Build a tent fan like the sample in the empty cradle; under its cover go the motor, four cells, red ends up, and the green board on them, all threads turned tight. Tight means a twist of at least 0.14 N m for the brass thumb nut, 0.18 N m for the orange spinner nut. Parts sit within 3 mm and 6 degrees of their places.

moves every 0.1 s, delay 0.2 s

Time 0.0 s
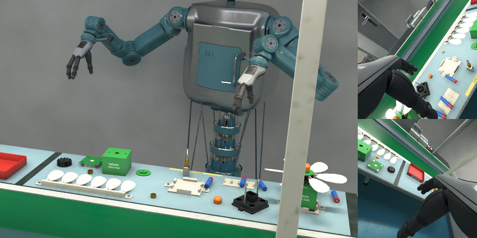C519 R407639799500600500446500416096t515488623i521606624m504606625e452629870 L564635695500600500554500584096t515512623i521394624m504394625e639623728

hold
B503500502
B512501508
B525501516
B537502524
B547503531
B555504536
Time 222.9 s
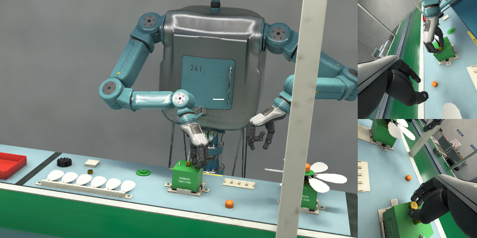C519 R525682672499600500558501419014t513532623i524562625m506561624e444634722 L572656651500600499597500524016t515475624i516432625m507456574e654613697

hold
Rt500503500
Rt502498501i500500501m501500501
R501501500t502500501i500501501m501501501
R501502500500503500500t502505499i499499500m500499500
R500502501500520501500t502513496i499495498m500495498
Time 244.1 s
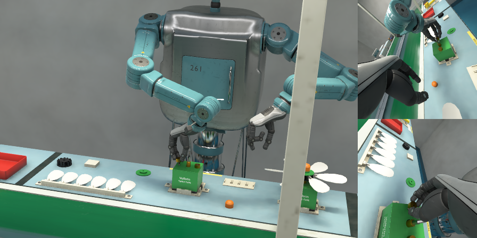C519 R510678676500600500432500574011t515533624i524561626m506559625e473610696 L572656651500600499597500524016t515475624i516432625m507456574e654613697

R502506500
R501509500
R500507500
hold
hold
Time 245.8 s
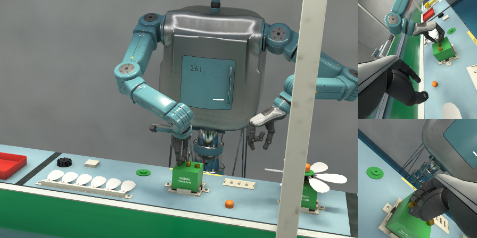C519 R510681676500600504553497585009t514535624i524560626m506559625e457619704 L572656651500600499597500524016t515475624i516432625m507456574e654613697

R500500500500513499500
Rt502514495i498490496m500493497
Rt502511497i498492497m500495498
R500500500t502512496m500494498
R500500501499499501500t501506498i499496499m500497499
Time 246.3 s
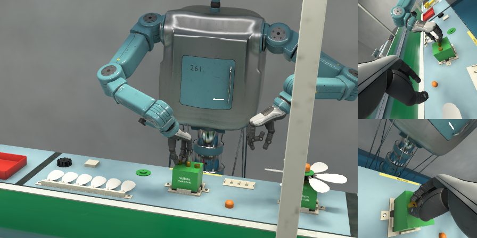C519 R510681676502600503575496565010t514534624i524560625m506559625e449621708 L572656651500600499597500524016t515475624i516432625m507456574e654613697

R501500502497499502500t500501500i500500501m500500499
R501500502497488502500t500499500i500501500m500501500
R500501502499467501500t500499500i500502500m500502500
R500501501500451500500t500499499i500502499m500503500
R500500500500445500500t500499500i500503500m500503500
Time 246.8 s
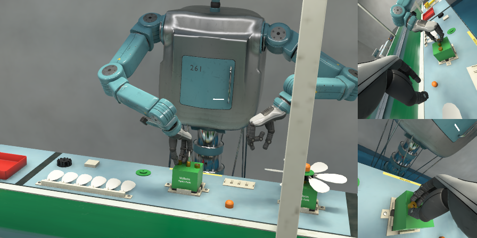C519 R510681676500600500560500580014t514531625i524561626m506560625e453620705 L572656651500600499597500524016t515475624i516432625m507456574e654613697

R500499500500444500500t500498500i500503500m500503500e539485484
R499499500500444500500t500498500
R499500500500445501500t500499500i500502500e527484490
R500500500500445501500i500501500
R500500500500457500500t501500500
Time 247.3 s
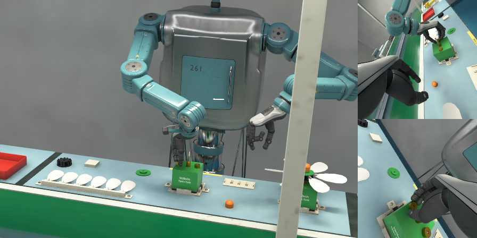C519 R510681676500600500465500594020t514529624i524565626m506564625e471613697 L572656651500600499597500524016t515475624i516432625m507456574e654613697

R500500500500478500500
Rm500501500
hold
hold
hold
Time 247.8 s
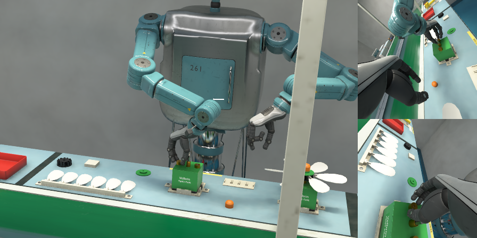C519 R510681676499600500431500573021t515529624i524565626m506565625e474611696 L572656651500600499597500524016t515475624i516432625m507456574e654613697

hold
R501500500
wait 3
R500501501t500504500i500495500m500496500
R499502501500504500500
R499501500500523499500t500502500i499498500m500499500
R500501500500543499500t501507498i499498499m500499499e488506503
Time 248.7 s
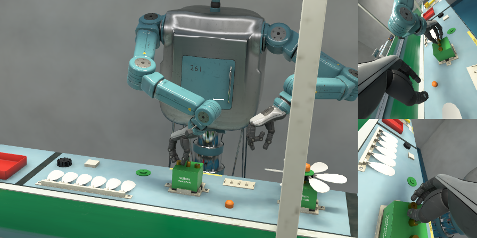C519 R510681676500600499433500574016t515531625i524562626m506562625e474611696 L572656651500600499597500524016t515475624i516432625m507456574e654613697

R500501500501553500500t502513496i499495498m500496498
R500500500501555500500t502517494i499493497m500494497
R499500501500556500500
R499500501500556500500t503517494i499492497m500494498e458510514
R499499501500556500500t504516495
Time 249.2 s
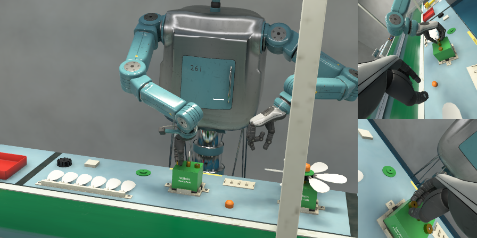C519 R510682676500600500516500599011t513534623i524560625m506560624e463616700 L572656651500600499597500524016t515475624i516432625m507456574e654613697

R500499501500552500500
R500499501500533499500m499495498
R500499501501513499500
hold
hold
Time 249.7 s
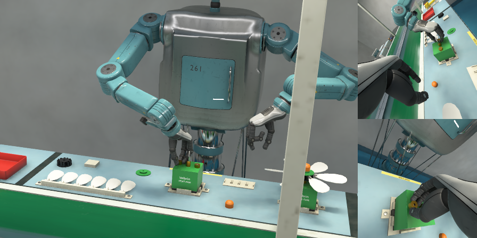C519 R510682676500600500576500565011t513534623i524560625m506560624e448620708 L572656651500600499597500524016t515475624i516432625m507456574e654613697

hold
Rt503508498i499496499m500498499
R500498501499495500500t500499500i500499500m500501500
R500498501499477500500i500501500
R500499501500457500500t500499500i500502500m500502500
R500500501500447500500t500500499e543487478
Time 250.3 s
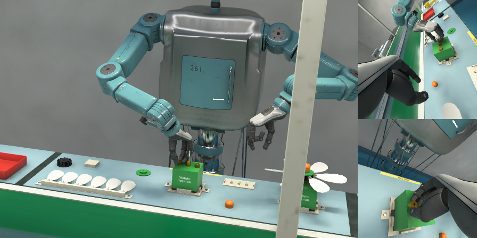C519 R510681676500600500571500570013t513533624i525561625m506560624e450619706 L572656651500600499597500524016t515475624i516432625m507456574e654613697

R500500500500445500500i500501500
R500499500500444500500
R500499500500444501500
R500500500500444501500e525488492
R500500500500448501500
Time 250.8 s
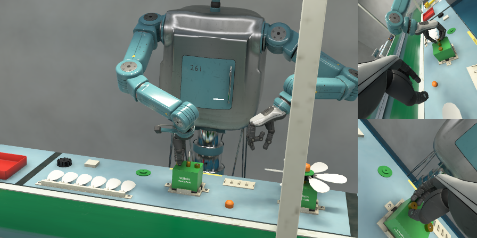C519 R510681677501600500485500599017t513530623i524563625m506562624e470614698 L572656651500600499597500524016t515475624i516432625m507456574e654613697

R500500500500467500500
R500500500500487500500
R499500500t500502500
hold
Rt500503500
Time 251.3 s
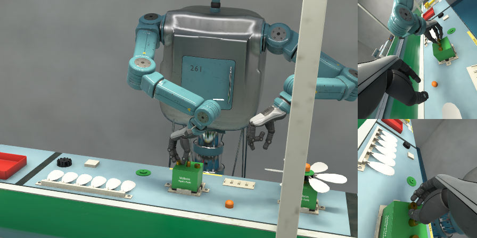C519 R510681676500600500431500573017t513530623i524563625m506562624e474611696 L572656651500600499597500524016t515475624i516432625m507456574e654613697

Rt502499500i499500500m501501501
R500501500500501500500t502504500i499499500
R500502500500513500500t503510498i499496499m500497499
R500501500499534500500t503517495i499493498m500494497
R499501501500549500500t502516495m499494498
R499501501500555500500t502515495i499493498m500494498e476509507
R499500501500556500500
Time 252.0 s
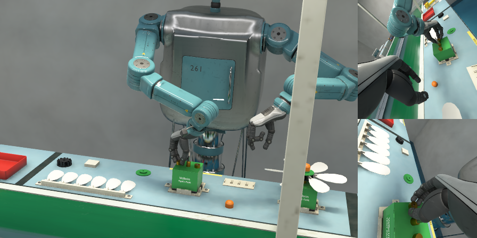C519 R510681676500600499457501590012t514534623i524560624m506560624e471613697 L572656651500600499597500524016t515475624i516432625m507456574e654613697

R500500501500556500500t503515495
R500501501501556500500t504515495m500494498e457511517
R500500501500556499500
R500500501500545499500
R501500501501523499500
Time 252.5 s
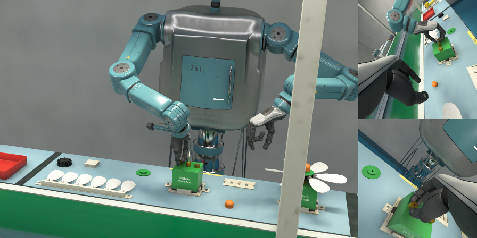C519 R510681676499600500552501585011t513534623i524559624m506560624e452618705 L572656651500600499597500524016t515475624i516432625m507456574e654613697

R501500501501507500500
hold
hold
Rt503512496i499495498m500496498
R501499501500495500500t501504499i500498499m500499499
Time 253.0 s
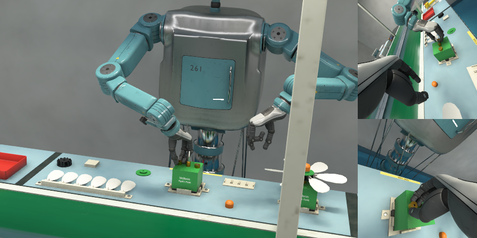C519 R510681676500600500576500565011t514534623i524559624m507560624e447620708 L572656651500600499597500524016t515475624i516432625m507456574e654613697

R501499501500477500500t500499500i500501500m500501500
R500499501500457500500t500499500i500502500m500501500
R500499501500447500500t500499500i500502500m500502500e542487479
R500499500500444500500
R500499500500444500500
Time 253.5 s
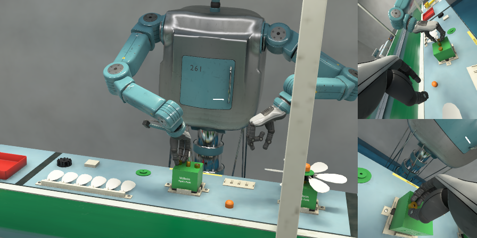C519 R510681677500600500535500594016t514531624i524561624m507561624e458617702 L572656651500600499597500524016t515475624i516432625m507456574e654613697

R500500500500444501500
R500500500500444501500e525488492
R500500500500448501500
R499500500500466501500
R499499500500487500500t500501499
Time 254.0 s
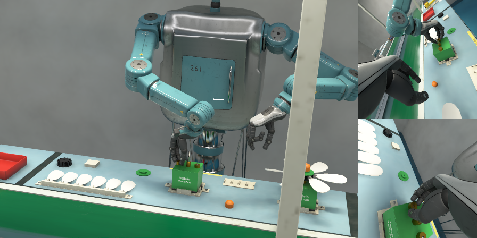C519 R510681676500600500441500581016t514530624i524562624m507562624e473611696 L572656651500600499597500524016t515475624i516432625m507456574e654613697

hold
R500500500
hold
Rt501498501i500498501m500498501
R500501500t501502500i499501500m500500501
R500502500500512500500t502509498i499498499m500498499
R501501500500534500500t502517495i498494498m499494497
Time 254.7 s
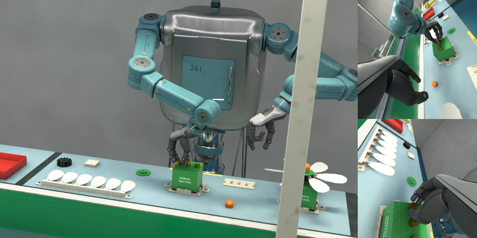C519 R510681676500600500432500573017t514529624i524561625m507561625e474611696 L572656651500600499597500524016t515475624i516432625m507456574e654613697

R500501500500549500500t502517495i499493498m499493497
R499501501500555500500t502514496i499493498e476508506
R500500501500556500500
R500500501500556500500t502514496m500496499
R500501501500556500500
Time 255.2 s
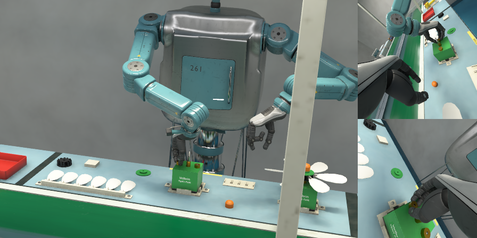C519 R510681676500600499496501600011t515534623i524560624m506559623e465615699 L572656651500600499597500524016t515475624i516432625m507456574e654613697

R500500501500555499500t502515495i499493498m500495498e455511521
R501500501501543499500
R501500501501522499500
hold
hold
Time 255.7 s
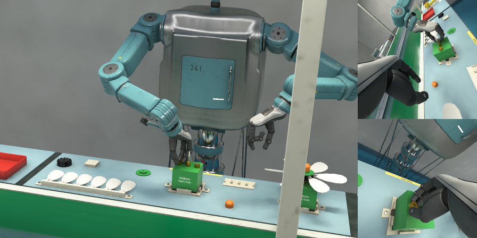C519 R510681676500600500574500567011t514534623i524560624m506559624e448620708 L572656651500600499597500524016t515475624i516432625m507456574e654613697

hold
R501499501t502511497i499495499m500496499
R501499501500496500500t501504499i500498500m500499500
R501499501499477500500t500499500i500501500m500501500
R500500501499457500500t500499500i500501500
R500500500500446500500t500499500i500502500m500502500
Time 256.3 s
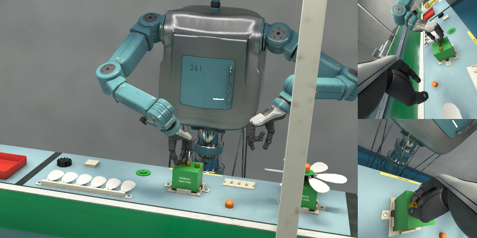C519 R510681676500600500572500569012t515533624i524560625m506559624e450619707 L572656651500600499597500524016t515475624i516432625m507456574e654613697

R500499500500443500500i500501500m500501500e544487480
R500499500500443500500
R500499500500443501500t499501499
R500500500500444501500
R500500500500448501500t499501499e517488494
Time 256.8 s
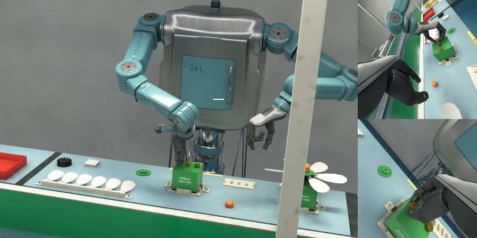C519 R510681676501600500486500599016t515531624i524562625m506561624e470614698 L572656651500600499597500524016t515475624i516432625m507456574e654613697

R499500500500466501500
R499499500t499502500
R500500500500498500500
R500500500
hold
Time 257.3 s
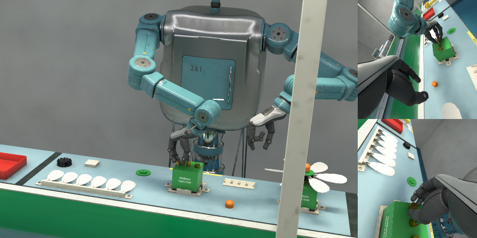C519 R510681676500600500432500573016t514530624i524562625m506561624e474611696 L572656651500600499597500524016t515475624i516432625m507456574e654613697

Rt501500501i500501501m501502501
R500501500500501500500t502504499i499499500m501500500
R500501500500513500500t502511497i499496499m500496499
R500501500500534499500t502517494i499492497m499493497
R499501501500549500500t502516495
R499500501500555500500i499493498m500494498
R500500501500556500500e469509509
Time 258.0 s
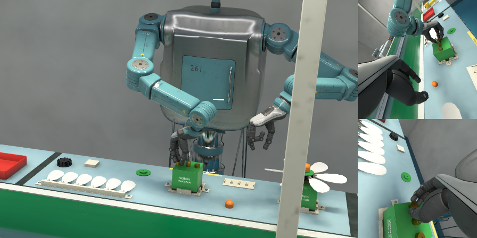C519 R510681676500600500467500594011t514533623i524560624m506559624e471614697 L572656651500600499597500524016t515475624i516432625m507456574e654613697

R500500501500556500500
R500500501500555500500t503515495
R500500501500555499500e454511521
R500500500500544499500
R501500500501523499500
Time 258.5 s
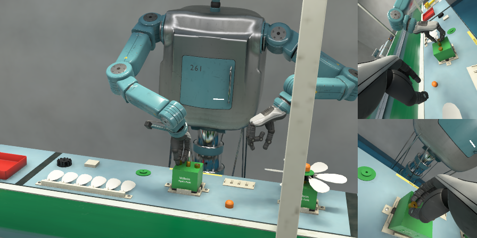C519 R510681676499600499561501579011t514533623i524560625m506559624e452619705 L572656651500600499597500524016t515475624i516432625m507456574e654613697

R501500501
hold
hold
R501499501t502512496i499495498m500496498
R501499501499496500500t501504499i500498499m500499499
R501499501499477500500t500499500i500501500m500501500
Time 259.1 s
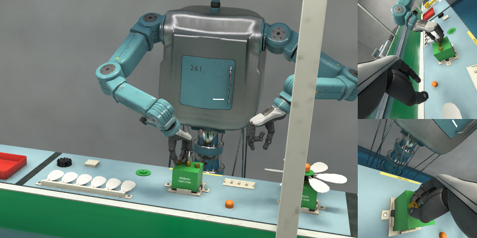C519 R510681676500600500576500565011t514533623i524560625m506559624e447620708 L572656651500600499597500524016t515475624i516432625m507456574e654613697

R500499500500457500500t500499500i500501500m500501500
R500499500500446500500t500499500i500502500m500502500
R500499500500444500500e542486482
R499500501500444501500t499500500
R499500500500444501500
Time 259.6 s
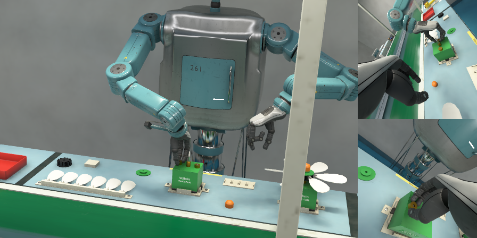C519 R510681676501600500525500597016t515530624i524562625m506561624e463616700 L572656651500600499597500524016t515475624i516432625m507456574e654613697

R500500500500444501500
R500499499500448500500t499501499e517489494
R500500500500467500500
Rt500501499
hold
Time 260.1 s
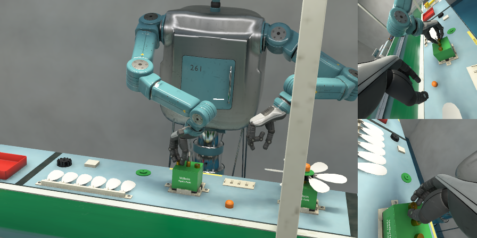C519 R510681676500600500435500576017t514530623i524562625m506562624e474611696 L572656651500600499597500524016t515475624i516432625m507456574e654613697

R500500500500500500500
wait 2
Rt501497501i500500501m500501501
R500501500500504500500t501502500i499500500m500500501
R500501500500523500500t502508498i499496499m500497499
R500501501500543500500t502516496i499493498m500493497
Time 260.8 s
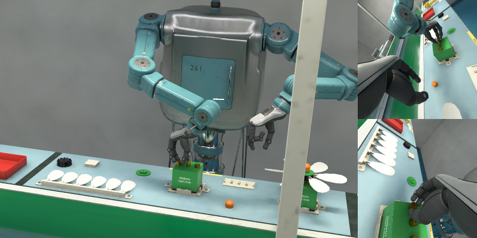C519 R510681676500600500432500574018t515529623i524563625m506562625e474611696 L572656651500600499597500524016t515475624i516432625m507456574e654613697

R499501500500553500500t502515496i499493498m500493497e480509505
R499500500500555501500t502515496
R499500501500556501500i499494498m499494498
R500500501500556500500
R500500501500556499500e454510519
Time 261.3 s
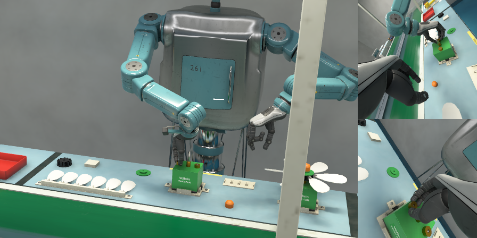C519 R510681676499600500505500600012t514533623i524560624m507560624e463616700 L572656651500600499597500524016t515475624i516432625m507456574e654613697

R500500501500552499500t503515495
R500500501501534499500
hold
R500500501500503500500
hold
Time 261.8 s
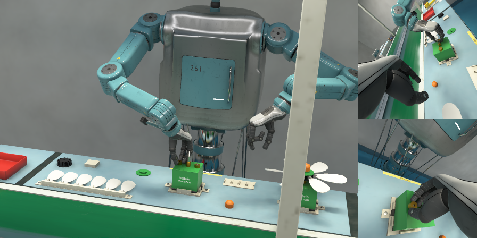C519 R510681676500600500575500566011t514533623i524560624m506559624e448620708 L572656651500600499597500524016t515475624i516432625m507456574e654613697

R500500501
Rt501508498i499497499m500497499
R501499501500499500500t501500500i500500501m500499500
R500499501500487500500t500499500i500501500m500501500
R500499501500466500500t500499500i500501500m500502500
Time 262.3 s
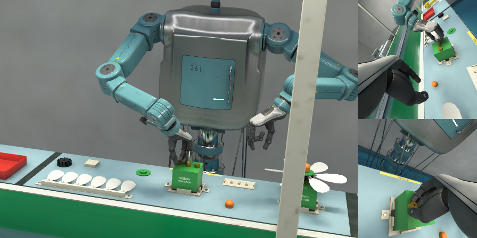C519 R510681676500600500576500565013t514532624i524560625m506559624e447620708 L572656651500600499597500524016t515475624i516432625m507456574e654613697

R500499500500451500500
R500500500500445500500
R500500500500444500500e541486483
R500499500500444501500
R500499499500444501500t500502499
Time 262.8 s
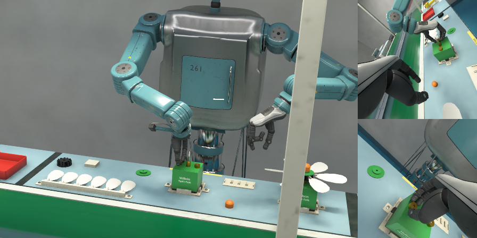C519 R510681677501600500505500600016t515530624i524561625m506561624e465616699 L572656651500600499597500524016t515475624i516432625m507456574e654613697

R500500500500445500500
R499500500500457500500
R499500500500478500500
hold
hold
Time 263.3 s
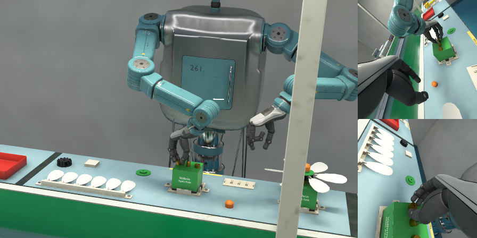C519 R510681676500600500432500574016t515530623i524561625m506561624e474612696 L572656651500600499597500524016t515475624i516432625m507456574e654613697

R500501501t500498501i500499501m501499501
R501502501500504500500t500501500i500501500m501500500
R501502500499523500500t501507499i500498499m500498499e497502501
R500501500499543500500t502514497i499495498m499495498
R499500500500553500500t502516495i499493498m499494497
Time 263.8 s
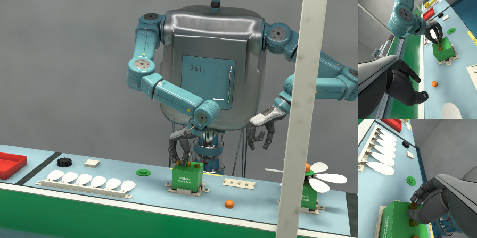C519 R510682677500600500442500581015t515530624i524561625m507561624e473612696 L572656651500600499597500524016t515475624i516432625m507456574e654613697

R500500500501555500500
R500500501501556500500t502515495i499493498m500494498e466510510
R500500501500556500500
R500500501500555500500
R500500501500552499500
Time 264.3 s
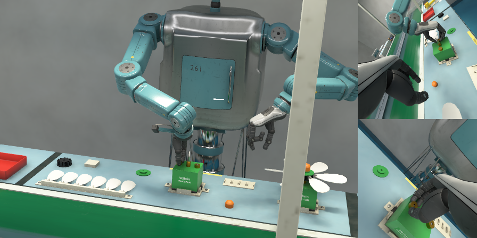C519 R510682676499600500535500594010t514533623i524559624m506559624e459617702 L572656651500600499597500524016t515475624i516432625m507456574e654613697

R501499501500534499500
hold
R501500500
hold
R501499500500500500500
